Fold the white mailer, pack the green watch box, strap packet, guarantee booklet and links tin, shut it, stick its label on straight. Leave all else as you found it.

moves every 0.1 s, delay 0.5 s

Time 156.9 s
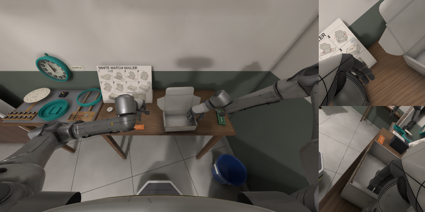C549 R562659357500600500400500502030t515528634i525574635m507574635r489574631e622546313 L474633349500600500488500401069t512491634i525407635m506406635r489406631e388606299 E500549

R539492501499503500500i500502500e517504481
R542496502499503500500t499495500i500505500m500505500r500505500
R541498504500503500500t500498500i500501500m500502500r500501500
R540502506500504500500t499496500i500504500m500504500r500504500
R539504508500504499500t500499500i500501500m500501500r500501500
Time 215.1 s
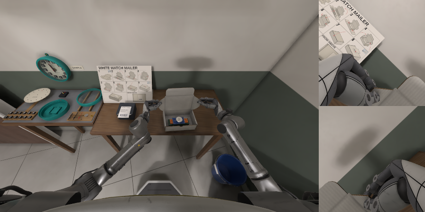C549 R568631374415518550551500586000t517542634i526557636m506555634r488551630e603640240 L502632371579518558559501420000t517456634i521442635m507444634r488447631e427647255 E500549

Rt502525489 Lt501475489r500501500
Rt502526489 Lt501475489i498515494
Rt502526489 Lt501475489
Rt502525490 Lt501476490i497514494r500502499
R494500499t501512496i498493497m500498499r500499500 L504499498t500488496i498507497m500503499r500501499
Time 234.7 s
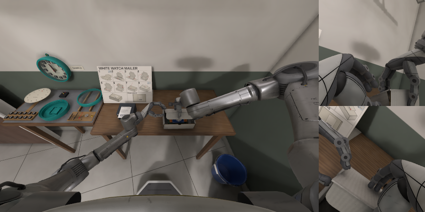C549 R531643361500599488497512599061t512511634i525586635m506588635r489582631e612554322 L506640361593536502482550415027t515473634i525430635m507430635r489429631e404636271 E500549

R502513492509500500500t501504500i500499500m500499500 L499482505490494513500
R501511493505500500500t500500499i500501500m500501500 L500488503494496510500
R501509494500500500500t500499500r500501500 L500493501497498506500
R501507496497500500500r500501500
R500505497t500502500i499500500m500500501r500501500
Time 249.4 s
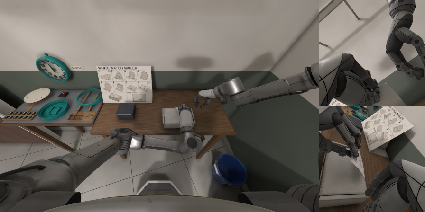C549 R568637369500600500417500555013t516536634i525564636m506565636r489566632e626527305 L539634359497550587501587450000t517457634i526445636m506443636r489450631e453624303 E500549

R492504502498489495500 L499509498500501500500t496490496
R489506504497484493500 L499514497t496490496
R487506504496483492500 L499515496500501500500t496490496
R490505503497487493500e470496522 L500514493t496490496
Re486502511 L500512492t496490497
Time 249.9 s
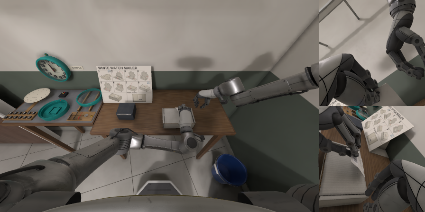C549 R567638370500600499416501554013t516536634i525564636m506565636r489566632e625527307 L539634359497550587501587450000t517457634i526445636m507444636r489450631e453624303 E500549

R500500498500498499500 L500511491t496490497
L500511491t496490497
R499498499500500500500 L499511492t496490496
R498499499 L498510494t496490496e501501498
L498507496t496490496
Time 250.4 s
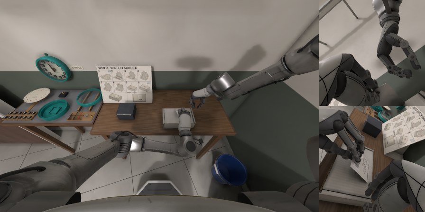C549 R564641371512599496406512533013t516536634i525564636m506565636r489566632e612523316 L539641357498550587501587450000t517457634i526445636m507444635r489450631e454626300 E500549

L499504497t496490496
L500502498t496490496
Lt496490497
Lt496490497
Lt496490497
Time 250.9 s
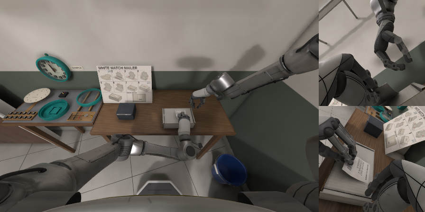C549 R563641371512599496406512532013t516536634i525564636m506565636r489566632e611523317 L539647354498550587501587450000t517457634i526445636m507444635r489450631e454628297 E500549

Lt496490496
Lt496490496
R497499499 L499499498t496490496
R486502498 Lt496490496
R474506498e491510509 L498499498500499500500t496490496
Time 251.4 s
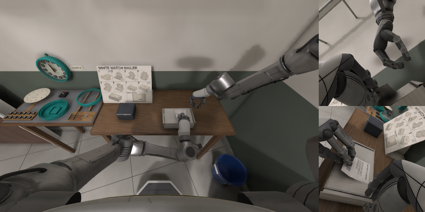C549 R563641371512599496406512533013t516536634i525564636m506565636r489566632e611523317 L539648354498550587501587450000t517457634i526445636m507444635r489450631e454628297 E500549

R468507498 L498499499t495490497
R467507498 L499499499500499499500t496490497i498505498
R469508497 Lt496490497
R472509497 Lt496490496
R478510498 Lt495490496
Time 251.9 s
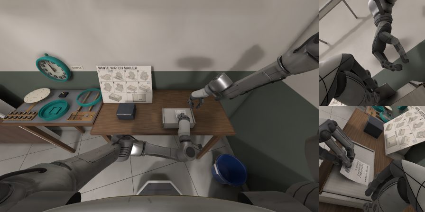C549 R558642371512599496406512533013t516536634i525564636m506565636r489566632e609525319 L539648354498550587501587450000t517457634i525445636m507444635r489450631e454629297 E500549

R483510499 Lt495491496
R489511498 Lt495491497
R494510498 Lt495490497
R497508499 Lt496490496
R498506499 Lt496490496
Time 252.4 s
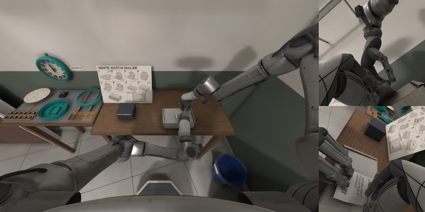C549 R545647370512599496406513532013t516536634i525564636m506565636r489566632e603528324 L539648353497550586502587450000t517457634i525445636m507444635r489450631e455629296 E500549

R499506499 Lt496490496
Ri501503501 Lt496490496
Ri501505501 Lt496490496
R502505498m500504501 Lt496490497
Ri501506502 Lt496490497
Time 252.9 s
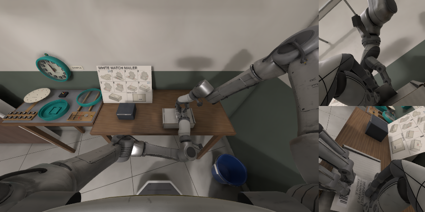C549 R541652370511599496406512533011t516536634i524562635m506563635r489566632e601534326 L539648354497550587502587450000t517457634i525445636m507444635r489450631e455629296 E500549

Ri501507502m500505502 Lt496490497
Lt496490496
Ri501508503m501505503 Lt495490496
Lt495490496
Ri501508503 Lt496490496
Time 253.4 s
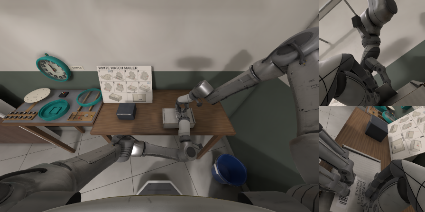C549 R541652371511599497406512533010t516536634i524562634m506563634r489566632e601534326 L539648354498550587502587450000t517457634i525445636m507444635r489450631e455629297 E500549

Ri501509503 Lt497493498i500504499m500502499
Rm500505503 Lt499498499i500501499m500501499
Ri501510503 L499498499t500501500i500499500m500499500
Rm500506503 L499497499r500499500
L499496499
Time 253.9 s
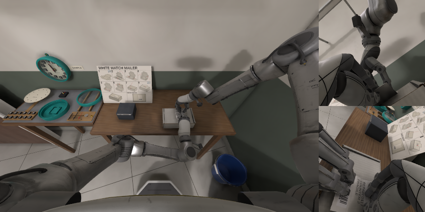C549 R541652371511599497406511533011t516536634i525562635m507564635r489566632e601534326 L539648354497550587502587450000t517457634i525445636m507444635r489450631e455629297 E500549

Ri502511503
L499497499t500500499i500498500m500498500r500498500
Ri502512503 Lt499504500i500495500m500495500r500494500
Ri502512502 L499497498t499509500i500489500m500490500r500488501
Ri502513502m501506503 L499497496t498511500i500490500m500490500r500483501
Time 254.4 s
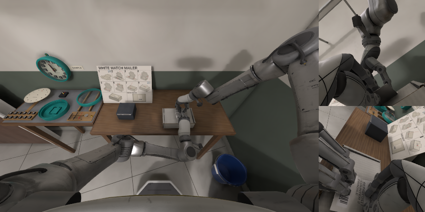C549 R541652371511599497406511533011t516536634i524562635m506564635r489566632e601534326 L539648354497550587502587450000t517459634i525444636m507443635r489450631e455629297 E500549

L499497495t498510499r500488500
R500506499m500507503 L500498493500500500500
Rt500502500i500503501m500502501 L500497491
Rt500507498i499497499m500499499 L500497490
Rt501512496i499493498m500496498 L500498490t500499500
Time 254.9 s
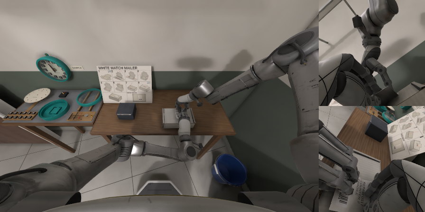C549 R541652371511599497406511533012t516536634i525563635m507564635r489566632e601534326 L539647354497550587502587450018t515468635i525435635m507434635r489438632e455629297 E500549

Rt501512496i499495499 L500498489t500498500
Rt500508497i500498500 L499498490t501497500
Rt499505498i500499500 L499499490t501496500
Rt498491503i501508503m500505503 L499499490
Ri501509503 L500499491t500497500
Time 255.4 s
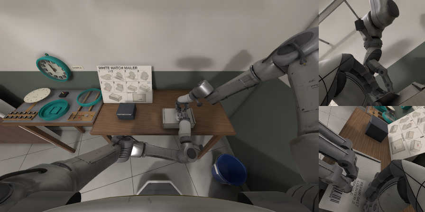C549 R541652371511599496406511532003t517542632i524559633m507562633r489566632e601534326 L539646351497550587502587450026t515474634i525432636m507431635r489432631e455629296 E500549

Ri502511504m500506504 L500499492
Ri502511503m500507503 L499500494e499506492
Ri502512504m500507504 Lt500499501e498507490
Ri502512503
Ri502513504m500507504
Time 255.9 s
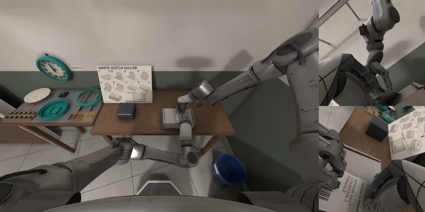C549 R541652371511599497406512532004t517540633i524558633m506561633r489566631e601534326 L539646346497550587502587450022t515469634i525432636m507431635r489432631e455631294 E500549

Ri502513503m500508503
Ri502514504m500508504 Lt500501500
Rm500508504 L499499499
Ri502515504m500509504
R500502499i503515503
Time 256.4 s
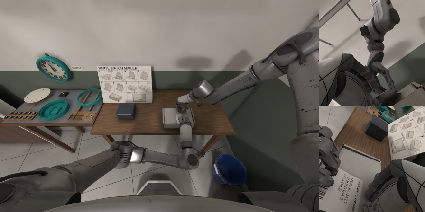C549 R541652371511599497406512533009t516537634i524561634m506563634r489566632e601534327 L539646345497550586502586450020t515468635i525432636m507431635r489432631e454633291 E500549

R503497499i503516503
R508492499
R516488499 Lt500500499
R524484499500501500500i499496499m500498499
R531482499i498489498m500494497 Lt500501499
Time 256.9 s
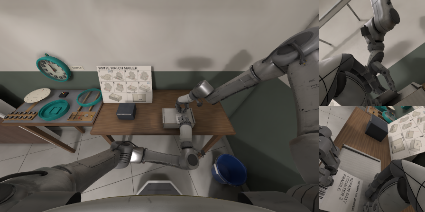C549 R541652371511599497406512533010t516537634i524562635m506563635r489566632e601534327 L539646344497550587502587450021t515469635i525432636m507431635r489432631e454633291 E500549

R534484499i498489498
R533486500m500496498
R526489500i500497499
R517492500m500499500 Lt500500501
R509495499i500499500
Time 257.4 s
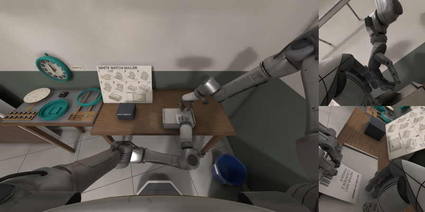C549 R549646370511599496406512533020t516537634i526574637m506570638r489566632e605529323 L539646344497550586502587450021t515469634i525432636m507431635r489432631e454633290 E500549

Re502502499
Lt500499500
hold
Li500504500m500503500r500503500
Li500505500m500505500r500505500
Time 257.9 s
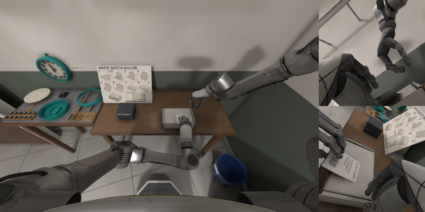C549 R563641371511599496406512533012t516537634i525565635m506565635r489566632e612524317 L539646344497550586502587450022t515470634i525432636m507431635r489432631e454633291 E500549

Li500506500
Li500506500m500505500r500505500
Li500506500m500505500r500505500
Li500506500m500505500r500505500
Li500505500m500505500r500505500
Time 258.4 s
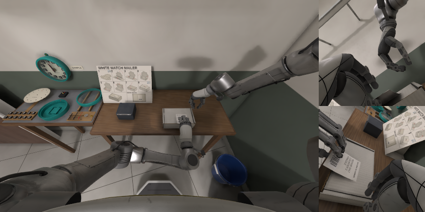C549 R563641371511599496406512533012t516537634i525564636m506565635r489566632e613524316 L539646344497550586502587450020t515469634i525434636m507433635r489433631e454633291 E500549

Lm500505500r500505500
Lt500495499i499502498m500500499r500506500
Lt501491498i499504498m500500499
Lt501491498i499503498
Lt500493498i500503499m500501499r500502500
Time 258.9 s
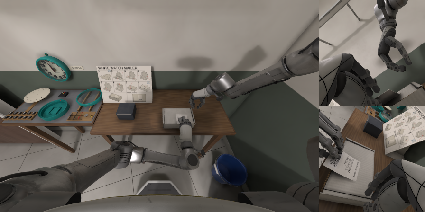C549 R563641371511599496406512533012t516537634i525564636m506565635r489566632e613524316 L539646344497550586502587450011t515469634i525443636m507441635r489441631e454633291 E500549

Lt500496499
Lt500497500m499502500
hold
Lt500497499i499503499
Lt500496499i499504499m500502499
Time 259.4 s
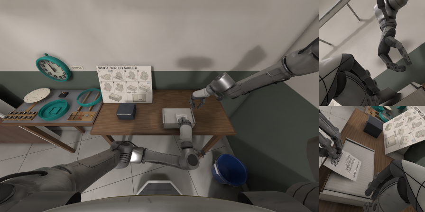C549 R563641371511599496406512533012t516537634i525564636m506565635r489566632e613524316 L539646344497550586502587450000t517461633i524448634m507443635r489447631e454633291 E500549

Lt500496499
Lt500496499
L499497501t500495499m500502500
L498492503500502500500t500495499
L498488505t500495499
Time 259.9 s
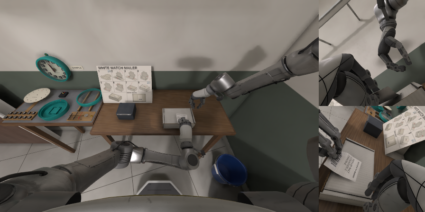C549 R563641371511599496406512533012t516537634i525564636m506565635r489566632e613524316 L539646344497550586502587450000t517461633i524448634m506444635r489448631e454633291 E500549

L498487506500502500500t500494498i499504499m500502499
L499487506t500494498
L499486507t500494498
L499485508t500494498i499505498
L498486509t500494498
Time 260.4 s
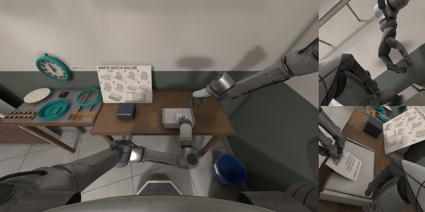C549 R563641371511599496406512533012t516537634i525564636m506565635r489566632e613524316 L539644345499550586501586450000t517461633i524448634m506445635r489448631e453632291 E500549

L499488510t500494498
L499490513t500493498
L499492515t500493499e500491511
L499495515t500493498
L499497512t500494498
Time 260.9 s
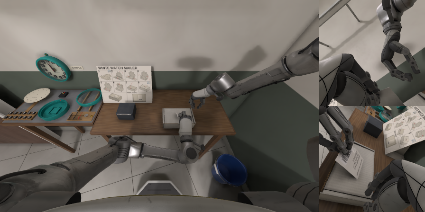C549 R563641371511599496406512533012t516537634i525564636m506565635r489566632e613524316 L539637350500551586500586449000t517461633i524449635m506445635r489448631e452630296 E500549

L499498508t500494498
L499498504t500494498
L499499501t500493498m500502499
Lt500493498
Lt500493498
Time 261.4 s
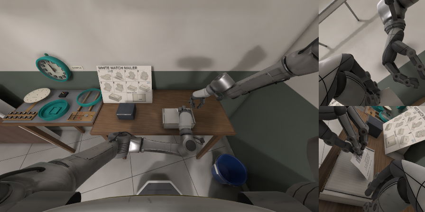C549 R563641371511599496406512533012t516537634i525564636m506565635r489566632e613524316 L539634357500550586500586450000t517460634i525449635m506445635r489448631e451627300 E500549

Lt500494498
L499503499t500494498
L499510499t500494498
L500514498t500493498
L500514496t500493498
L500513494t500493498
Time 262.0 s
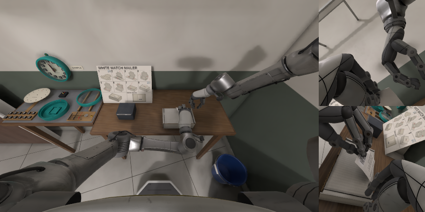C549 R563641371511599496406512533012t516537634i525564636m506565635r489566632e613524316 L539634359500550586500586450000t517461633i525449635m506445635r489448631e452626300 E500549

L499512493t500493498
L499511492t500493498
L499511492t500493498
L499511493t500493498e503502497
L499510494t500493498
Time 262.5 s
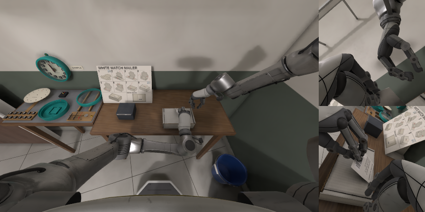C549 R563641371511599496406512533012t516537634i525564636m506565635r489566632e613524316 L539640358500550586500586450000t517461633i525449635m506445635r489448631e452628298 E500549

L499507495t500493498
L499505497t500493498
L499502498t500493498
Lt500493498
Lt500493498
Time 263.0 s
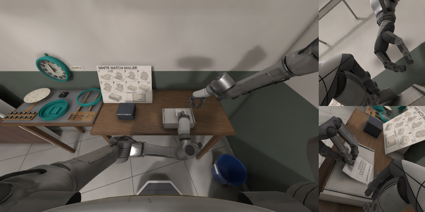C549 R563641371511599496406512533012t516537634i525564636m506565635r489566632e613524316 L539647354500550587500587450000t517461633i525449635m506445635r489448631e453630295 E500549

Lt500493498
Lt500493498
Lt500497499i499502499m500501500
L499498498t500500499i500501500m500501500
L500498498t500501500i500499500m500499500r500499500
L500498498t500501500
L500497498
Li500499500m500499500r500499500
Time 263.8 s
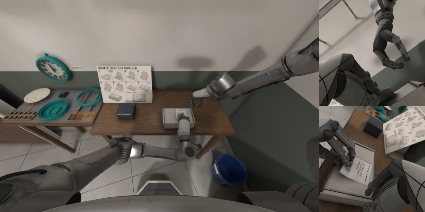C549 R563641371511599496406512533012t516537634i525564636m506565635r489566632e613524316 L539648354500550586500586450000t517461634i525449635m506445635r489448631e453631294 E500549

Lt499504500i500496500m500496500r500496500
Lt499507500i500491500m500492500r500492500
Lt499508501i500488501r500491500
Lt499506501m500495501r500490500
Lt499504501
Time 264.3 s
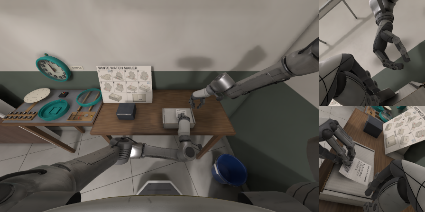C549 R563641371511599496406512533012t516537634i525564636m506565635r489566632e613524316 L539648353500550586500586450000t517462633i524448635m506444635r489447631e453631294 E500549

Lm500499500
hold
Lt500499500
hold
L500497500500497500500t500498500
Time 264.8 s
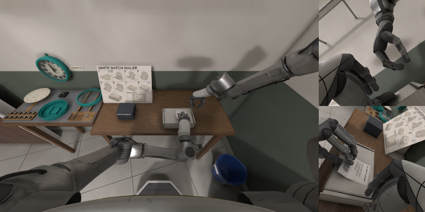C549 R563641371511599496406512533012t516537634i525564636m506565635r489566632e613524316 L539647353500550586500586450017t515469634i524437635m506436635r489438631e453631294 E500549

L501495501500492500500
L501495500500491500500t500498500
hold
Lt500499499
hold
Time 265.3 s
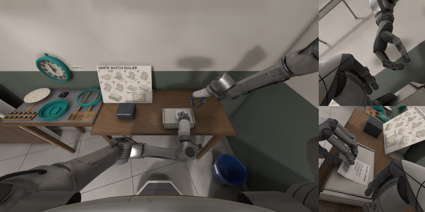C549 R563641371511599496406512533012t516537634i525564636m506565635r489566632e613524316 L539647353499550586500586450019t515470635i524435636m506435635r489434631e454631294 E500549

L499499500
hold
R496500499
R485503499
R473506499
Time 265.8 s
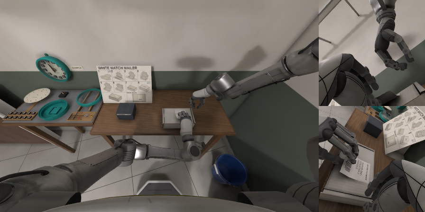C549 R563641371511599496406512533012t516537634i525564636m506565635r489566632e613524316 L539646354491550586505586450017t515468634i524435636m506435635r489434631e458631292 E500549

R467508499 Lt500499501
R468508499
R470508498
R473508498
R479509499
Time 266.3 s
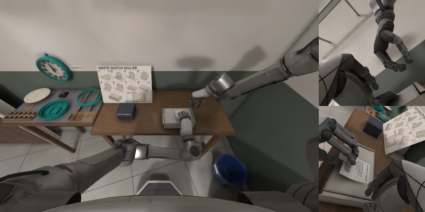C549 R559642371511599496406512533012t516537634i525564636m506565635r489566632e610525319 L540646354491550586505586450017t515468634i524435636m506435635r489434631e458631292 E500549

R485510499 Lt500501500
R489511498
R493510499
R497508499
R499506499
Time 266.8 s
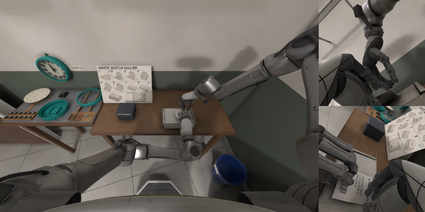C549 R545647371511599496406512533012t516537634i525564636m506565635r489566632e603530324 L540646354491550586505586450016t516467635i524435636m506435635r489434631e459631292 E500549

R500505499
R501506499i500503501
R501505498 Lt500501500
R501505497i500504501m501503501 L499500500
R501505496i501505501 L499501500
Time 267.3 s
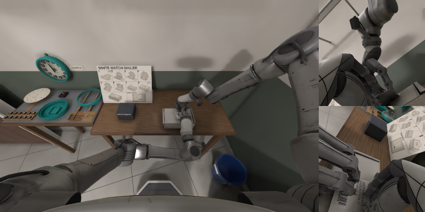C549 R541651371511599496406512533011t516537634i525563635m506564635r489566632e601534326 L540646354491550586505586450017t515468635i524435636m506435635r489434631e459631292 E500549

R502505494i501506502m501503502
R501505492m500503502 L499501499
R501505491i501506502m500503502 L499501499
R501505490
R501505490m500504502
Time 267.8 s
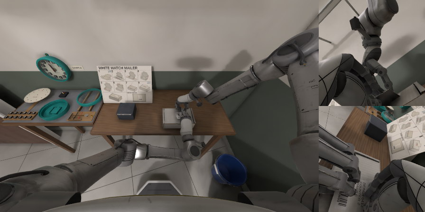C549 R541652371511599496406511533010t516537634i524562634m506563634r489566632e602535326 L540646354492550586505586450018t515469635i524435636m506435635r489434631e459631292 E500549

R501505491i502506502
R500505491m500504502
R500506490i502506502
R500506491 Lt500499499
hold
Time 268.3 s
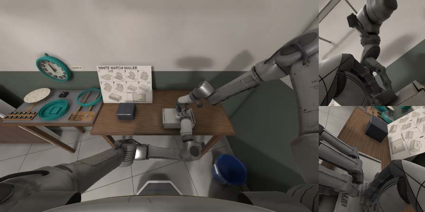C549 R541652369511599497407511534011t516537634i524563635m507564635r489566632e603534325 L540647354491550586505586450018t515469635i524435636m506435635r489434631e459631292 E500549

hold
R501506497i501507502m501503502 Lt500498500
R501506498 Lt500497500
R501506501
R501506503
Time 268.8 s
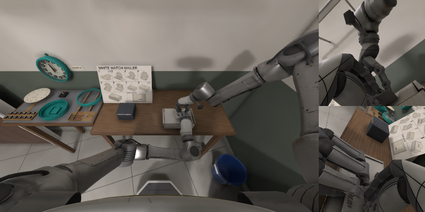C549 R541652366511599497407511534012t516537634i525564635m506565635r489566632e604534324 L540647354491550586505586450019t515470635i524435636m506435635r489434631e459631292 E500549

R501506505i501507503
R501506506 Lt501497499
R501507507i501508503m500505503 Lt501496499
R502508506
R502508504i501511502
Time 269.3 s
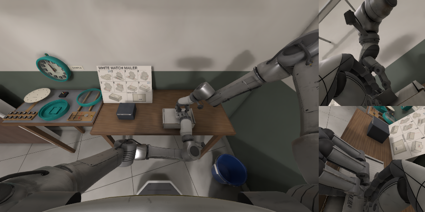C549 R541652367510599496406511533011t516537634i525564635m507564635r489566632e604534325 L540647354491550586505586450018t515470635i524435636m506435635r489434631e459631292 E500549

R502509503m499506503
Ri501512502
Ri501513503m499507503
R503509501m500508503
Ri501513503 Lt500499500
